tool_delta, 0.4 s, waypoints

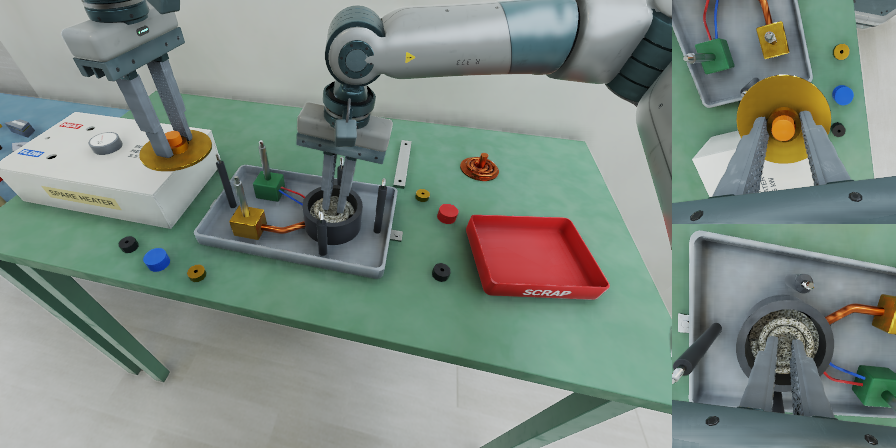R -3 401 424, -11 99 2, -97 -11 22, 15. L -248 281 435, 0 100 0, -33 0 -95, 37. Camera 1280, 0 73 68, 100 0 0

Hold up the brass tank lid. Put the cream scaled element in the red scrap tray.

R500507486519500500486 L498500500500500500490
